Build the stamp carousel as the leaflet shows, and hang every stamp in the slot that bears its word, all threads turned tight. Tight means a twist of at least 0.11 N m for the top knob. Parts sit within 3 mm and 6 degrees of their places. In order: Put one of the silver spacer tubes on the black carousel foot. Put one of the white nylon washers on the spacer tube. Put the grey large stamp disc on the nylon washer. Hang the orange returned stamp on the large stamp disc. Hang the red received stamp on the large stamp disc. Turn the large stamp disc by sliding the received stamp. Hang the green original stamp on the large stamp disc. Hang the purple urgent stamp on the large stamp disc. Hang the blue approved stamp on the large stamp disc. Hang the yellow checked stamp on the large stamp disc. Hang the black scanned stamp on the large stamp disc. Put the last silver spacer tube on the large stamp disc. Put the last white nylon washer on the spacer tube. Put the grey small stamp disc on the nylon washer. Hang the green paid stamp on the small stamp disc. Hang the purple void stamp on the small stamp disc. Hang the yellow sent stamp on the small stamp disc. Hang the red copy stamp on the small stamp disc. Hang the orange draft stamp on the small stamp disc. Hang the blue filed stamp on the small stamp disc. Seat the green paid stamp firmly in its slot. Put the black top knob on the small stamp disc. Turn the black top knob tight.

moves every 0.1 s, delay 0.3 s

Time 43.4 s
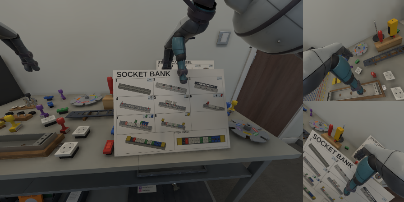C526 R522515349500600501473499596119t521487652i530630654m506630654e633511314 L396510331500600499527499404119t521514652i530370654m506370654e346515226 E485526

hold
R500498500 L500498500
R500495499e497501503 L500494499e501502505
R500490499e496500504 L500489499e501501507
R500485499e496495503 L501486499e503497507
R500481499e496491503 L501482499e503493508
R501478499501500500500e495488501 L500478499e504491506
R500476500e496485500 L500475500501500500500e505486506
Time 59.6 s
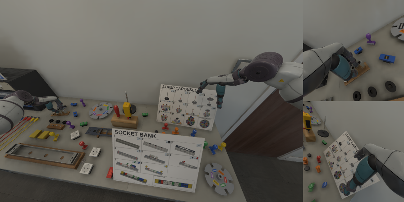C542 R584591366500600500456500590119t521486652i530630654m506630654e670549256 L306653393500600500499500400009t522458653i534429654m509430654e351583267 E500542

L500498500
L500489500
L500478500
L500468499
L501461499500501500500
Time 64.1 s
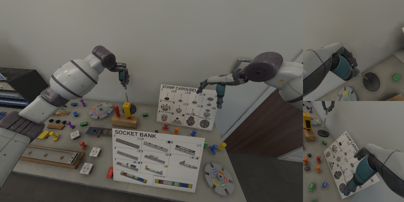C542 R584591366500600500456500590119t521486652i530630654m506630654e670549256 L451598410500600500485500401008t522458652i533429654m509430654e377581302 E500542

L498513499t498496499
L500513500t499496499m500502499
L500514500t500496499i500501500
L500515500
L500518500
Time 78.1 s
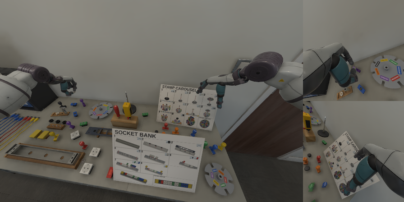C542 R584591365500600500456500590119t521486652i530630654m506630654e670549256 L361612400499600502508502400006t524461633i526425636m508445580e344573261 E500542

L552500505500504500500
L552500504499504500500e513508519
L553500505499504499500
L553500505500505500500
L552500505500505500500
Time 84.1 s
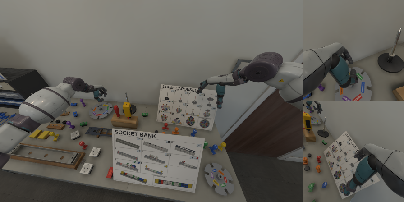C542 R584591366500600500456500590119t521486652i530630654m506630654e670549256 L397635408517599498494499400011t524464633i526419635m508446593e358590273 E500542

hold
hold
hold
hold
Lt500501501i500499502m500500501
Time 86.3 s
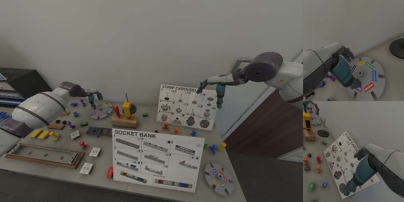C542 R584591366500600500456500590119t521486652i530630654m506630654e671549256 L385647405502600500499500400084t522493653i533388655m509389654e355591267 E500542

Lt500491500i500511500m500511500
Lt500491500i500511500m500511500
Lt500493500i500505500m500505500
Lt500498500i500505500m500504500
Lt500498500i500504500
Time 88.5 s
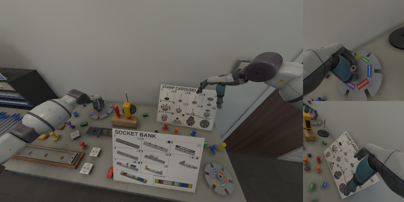C542 R584591366500600500456500590119t521486652i530630654m506630654e670549256 L388658404500600500499500400037t522471653i533413655m509413654e357595268 E500542

Lt500495500i500505500m500505500
Lt500496500i500505500m500505500
Lt499496500i500505500m501505500
Lt499496500i500505500m501505500
Lt500496500i500505500m500505500
Lt500496500i500505500m500505500
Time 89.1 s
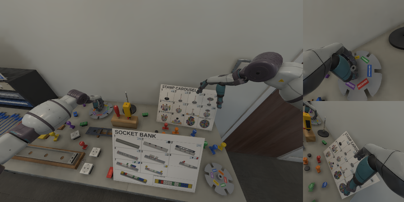C542 R584591366500600500456500590119t521486652i530630654m506630654e670549256 L388658404500600500499500400024t522465653i533421655m509420654e357595268 E500542

Lt500501500i500501500m500505500
Lt500498499i500502499m500501499
Lt501493498i499504499m500502499
Lt501487497i499506498m499503498
hold
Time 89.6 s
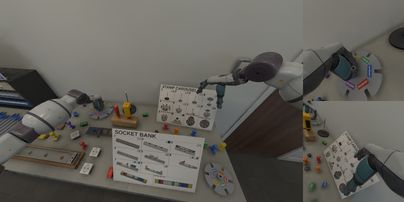C542 R584591366500600500456500590119t521486652i530630654m506630654e670549256 L388658404500600500499500400017t521463654i534425655m509427655e357595268 E500542

hold
Li499506498m500504498
L500498500i499507498
L500490500
L501479500
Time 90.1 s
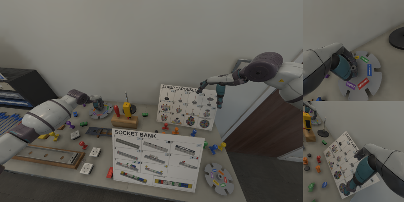C542 R584591366500600500456500590119t521486652i530630654m506630654e670549256 L388658404500600500499500400014t521460653i534425655m509426654e357595268 E500542

L506470500t501488497m500505498
L512464501500499500500i499507498
L518459501500498500500t501486496i499508498
L522457501
L524455502500498500500
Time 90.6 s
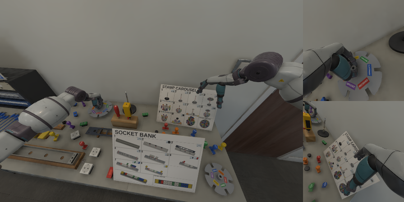C542 R584591366500600500456500590119t521486652i530630654m506630654e671549256 L390648404500600500499500400014t521460653i534426655m509427654e356592269 E500542

L524455501
L524455501499499500500e504488517
L525456502499498500500e506488519
L529459502500498500500
L534463502500498500500
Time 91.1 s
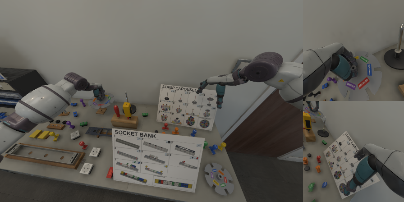C542 R584591366500600500456500590119t521486652i530630654m506630654e670549256 L402625405500600500503500400013t521460653i534426655m509426654e357587275 E500542

L540472502499498500500
L545479503499498500500
L548489503500498500500
L550495503e525504525
L549499503500499500500e526503524
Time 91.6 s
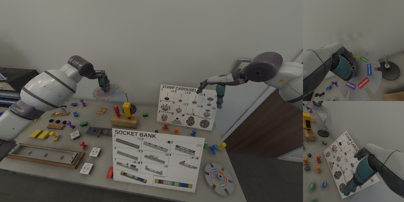C542 R584591366500600500456500590119t521486652i530630654m506630654e670549256 L420605406500600500507500400013t521460653i534426655m509426654e365585288 E500542

L545499503500498500500e526504522
L535499502e521504517
L525501501e515503512
L512499501
hold
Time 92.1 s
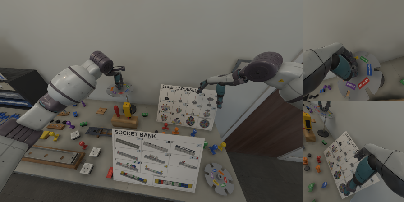C542 R584591366500600500456500590119t521486652i530630654m506630654e670549256 L446603408500600500510500401013t521460653i534426655m509426654e378587300 E500542

hold
hold
hold
L500505500503499499500t501488497
L499509500505499498500t501490498i498506498m500504499
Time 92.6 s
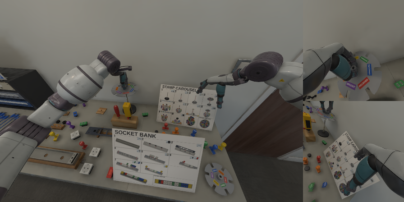C542 R584591365500600500456500590119t521486652i530630654m506630654e671549256 L450603409500600500510500401013t521460653i534426655m509426654e380587302 E500542

L499512500503500498500t501491498i498505498m500503499
L499513501t501491497i499504498m500502499
L500514501t501492497
L501515501501500500500t501492498i499503499m500501500
L500519501501500499500i499502500
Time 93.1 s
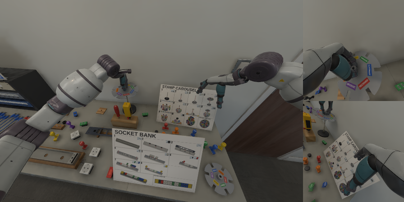C542 R584590366500600500456500590119t521486652i530630654m506630654e671549256 L450607409502600504511504401014t521461654i534427655m509427654e379591298 E500542

L499523501500500497500
L498529501500500492500t502492498i500501500
L497539501501501487500m500500499e491519477
L496544501501501485500e490521473
L496537501502501485500i499503499m500502499e492519475
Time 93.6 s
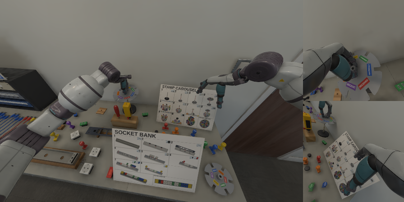C542 R584591366500600500456500590119t521486652i530630654m506630654e670549257 L450616409506600505511505401014t520462653i533428654m509427654e378596294 E500542

L497535500501500489500m500500501
L498533500501500494500
L500524501501500497500
L500515501
L500507500
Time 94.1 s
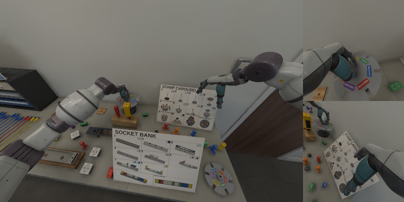C542 R584591366500600500456500590119t521486652i530630654m506630654e671549256 L449636409528596507510504401015t521462653i533426655m509427654e375606283 E500542

L500504500
hold
hold
hold
hold
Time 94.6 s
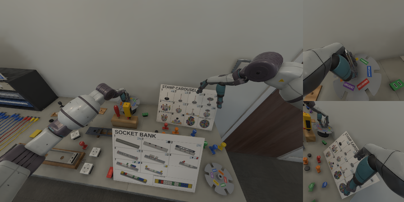C542 R584591366500600500456500590119t521486652i530630654m506630654e670549256 L449641409529595508510505401015t521462653i533426655m509427654e375607281 E500542

Ri502500500m501500500
Ri503500500m502500500
Ri503500500m503500500
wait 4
R497504499500504500500t500501500i500496501m500498500 L500501500t500494499i500502499
R493509497500508500500t500505501i500492501m500495500 L500499500t500498500i500501500
R489514495500512500500t500508501i501489501m500492500 Lt500501500i500499500
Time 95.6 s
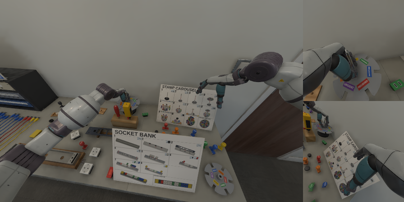C542 R584591366500600500456500590119t521486652i533629654m509630654e670549256 L449641409529595508510505401015t521462653i533426655m509427654e375607281 E500542

R487516494500516500500t500510501i501489500m500490500 L499498500m500499500
R486518493500518500500t500510501i500490500m500489500 L493491499t500501500i500499500
R486518493500518499500t500511500i500490500m500489500 L485483498t500501500i500499500m500498500
R486518493500518499500t500511500i500490500m500489500 L476476497t500503500i500497500m500497500
R485519493500518499500t500511500i500489500m500489500 L468472495t500506500i500492500m500491500
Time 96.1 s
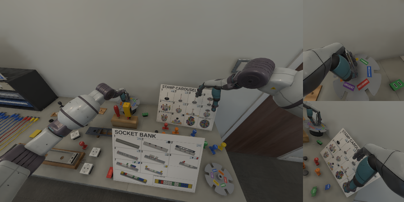C542 R579597363500600500477500597102t522496653i534616655m509620654e669552259 L449640408530595508510505401018t521464653i534425655m509426654e375606281 E500542

R485519493500518499500t500510500i500489500m500489500 L464470490499503502500t500509500i500489500m500489500
R486518494500518499500t500511500i500489500m500489500 L461471484499506505500t500506500m500490501e470471486
R486518493500518499500t500510500i500489500m500488500 L460471481500508506500t500502500
R486518493500518499500t500510500i500489500m500488500 L461472479499508506500m500498500
R486519493500518499500t500509500i500494500m500488500 L461473478499509506500
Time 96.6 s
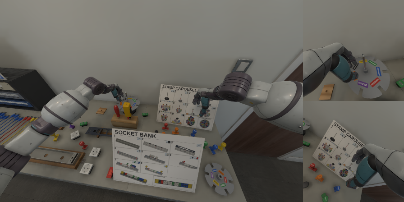C542 R572607359499600500511500599069t522512653i534599655m509603654e664560268 L433626405528596507508505400034t521471653i534415655m509416654e363596275 E500542

R486519493499518499500t500509500i500494500m500495500 L461473478499509506500
R485519493499518499500t500509500i500496500m500495500 L460473478499509507500
R485519493499518499500t500501499e478518526 L461473478499509507500
R486519493499518499500t501509498i499493498m500492498e478512527 L461473478499509506500
R486518494499518499500t500501500i500499500m500498500e478507528 L461473479499509506500
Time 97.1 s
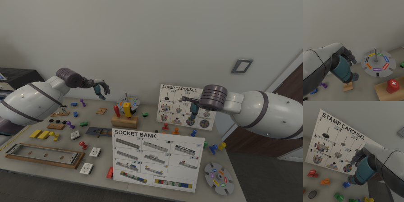C542 R564617356499600500544500590041t522526654i534587655m509588655e655571280 L412611393516599503491504400038t521471653i534413655m509413654e348581263 E500542

R486519493499518499500t500504500i500498500m500499500e477506528 L462474479499509506500
R486518494499518499500t500510498i500496499m500496499e477505527 L464476480499508506500
R485519493499518499500t499499500i500501500m500501500e476501527 L471481484499506505500
R485518494499518499500t499498501e476487531 L480487490499504503500
R486519494499518499500i500505501e477477533 L490494495
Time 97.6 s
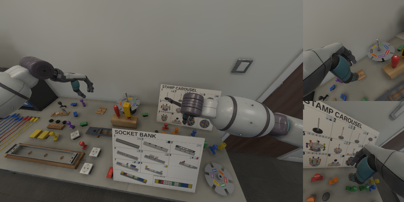C542 R557627352499600501572500569030t522532653i533582655m509583654e644576293 L390596380504600501474502403038t521471653i534413655m509413654e339566251 E500542

R488517494499517499500e478478530 L497500499499501501500
R491512496499513499500e482485522
R494508497499509500500e487491514 L500500500500500500500
R497504498499505500500e493496508
R499501499e497498503
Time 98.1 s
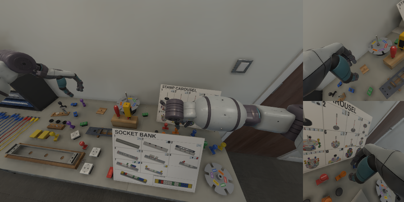C542 R550637348500600501591500542032t521532653i533584655m509584654e632568308 L383592376500600499469499405038t521471653i534413655m509413654e338563248 E500542

hold
hold
hold
hold
R497504505e496494506
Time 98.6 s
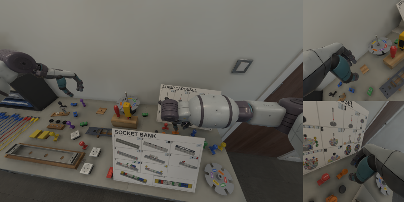C542 R548638348500600501593500536032t521532653i533584655m509584654e630567310 L383592376500600500469500405038t521471653i534413655m509413654e337563248 E500542

R495509510e491488511
R495514511e489486512
R496516508499500500500e490488510
R498517503e493492507
R500514500e496495505
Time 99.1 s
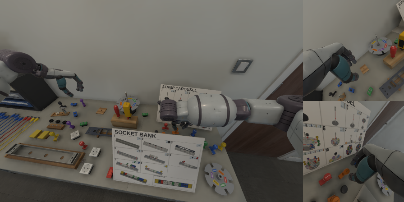C542 R547641351500600500593500536032t521532653i533584655m509584654e627562314 L383592376500600500469500405038t521471653i534413655m509413654e337563248 E500542

R500507499
hold
R500499501
hold
Rt500504500i500498500m500499501
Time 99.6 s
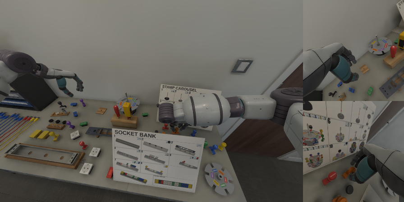C542 R546648351500600499593500536032t521532653i533584655m509584654e625560316 L383591376500600499469500405038t521471653i534413655m509413654e337562248 E500542

Rt500507500i500495500m500496501
hold
Rt500506500i500495500m500494500
Rt500505500i500495500m500494500
Rt501500500i500495500m500494500
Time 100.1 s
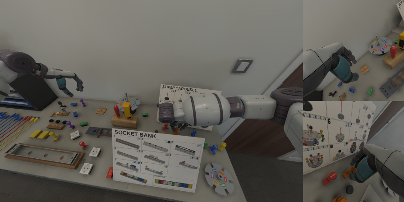C542 R546648352500600499593500536023t521537654i533580655m509581655e625560316 L383591376500600500469500405038t521471653i534413655m509413654e337563248 E500542

Ri500500499m500494500
Rt501505499i500498499m500499499
Rt500510497i500498499m500499498
Rt500513497i500496499m500499498
R500498500t500509498
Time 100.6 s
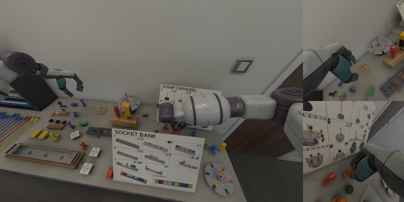C542 R546648352500600499593500536018t522537654i534578654m509574655e625560316 L383591376500600500469500405038t521471653i534413655m509413654e337563248 E500542

R500488500t500507498e497480505
R498475500500499500500m500496499e495460509
R490462502500496500500e490444513
R482455504500494500500t501509498i499495499e482441515
R476451506500492500500t501510498m500496498e479440513
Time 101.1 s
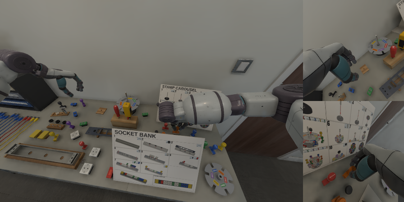C542 R545643352500600500593500537016t521540653i534578654m509576655e624552318 L383592376500600500469500405038t521471653i534413655m509413654e337563248 E500542

R474451506499490500500i499494499e479450509
R473451506499490499500m500495498
R473453506499490500500t501508498i499495499m500496499e481461504
R472453508499490500500e479453502
R470455509500489500500t501510497e479461501
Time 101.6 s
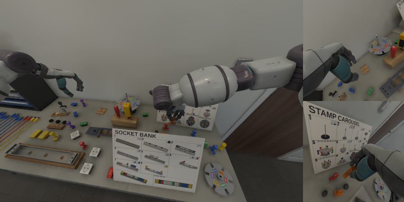C542 R533617354500600500586500551016t521541654i534577655m509576654e614524323 L383592376500600499469499405038t521471653i534413655m509413654e338563248 E500542

R464464514500486500500m499496498e480474503
R459476521500483501500e475486507
R456492527500482501500i499494498m500495498e472497511
R456506530500482501500e472506513
R457511533501482501500e472506512
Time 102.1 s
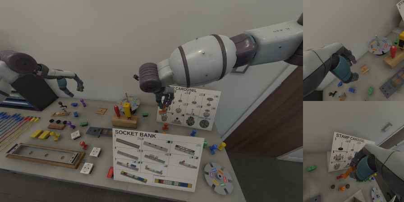C542 R514596361500600500571500570016t521541653i534578655m509576655e602507326 L383592377500600500469500405038t521471653i534413655m509413654e337563248 E500542

R458518531500482501500e475521514
R458518530501482502500e478525513
R458517531501482502500
R457516529501481502500
R456514525501481502500
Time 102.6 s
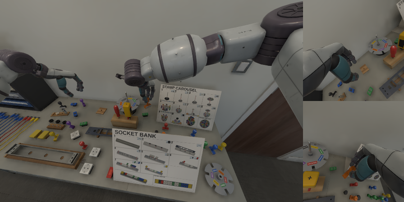C542 R491602377501600499543501590015t521541653i534577655m509575655e586513332 L383592376500600499469499405038t521471653i534413655m509413654e337563248 E500542

R456511522502481502500
R456509520502481502500
R457507518501480501500
R457506516501480501500
R457505515501481502500
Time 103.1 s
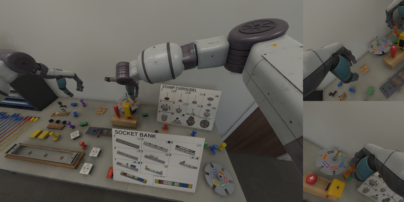C542 R466608390501600499509501600015t521541653i534577655m509575655e571520337 L383592376500600499469499405038t521471653i534413655m509413654e337563248 E500542

R457505515501481502500
R458505516501481502500
R458506515501481502500
R460507515501481502500
R463511513500481502500
